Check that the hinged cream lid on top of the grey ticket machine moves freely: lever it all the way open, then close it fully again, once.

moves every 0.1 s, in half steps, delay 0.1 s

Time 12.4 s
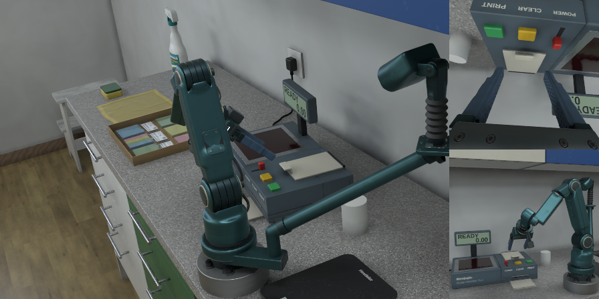C525 R501663591568571520472500596064

hold
hold
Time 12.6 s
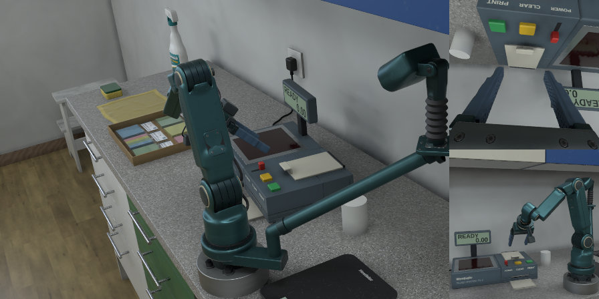C525 R499658590568571520472500596064

hold
hold
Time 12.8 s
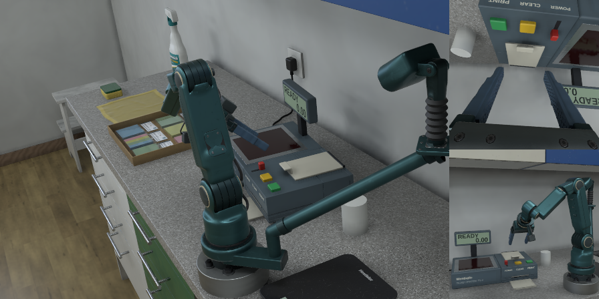C525 R499657590568571519472500596064

hold
hold
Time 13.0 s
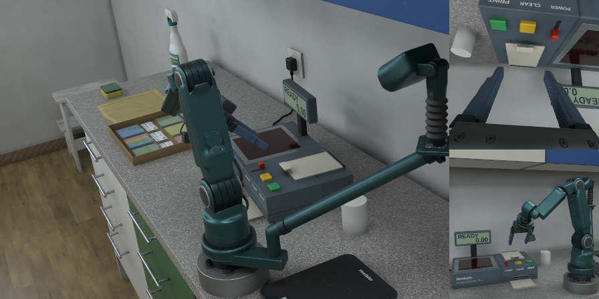C525 R499657590568571519472500596064

hold
hold
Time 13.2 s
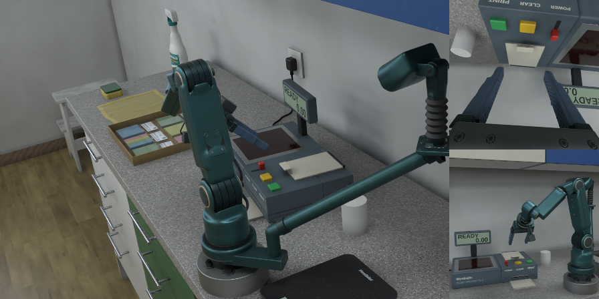C525 R499657590568571519472500596064

hold
hold
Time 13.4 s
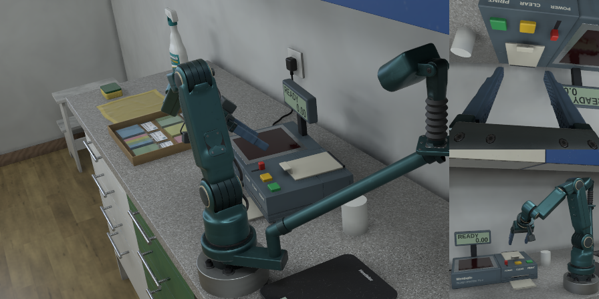C525 R499657590568571519472500596064

done
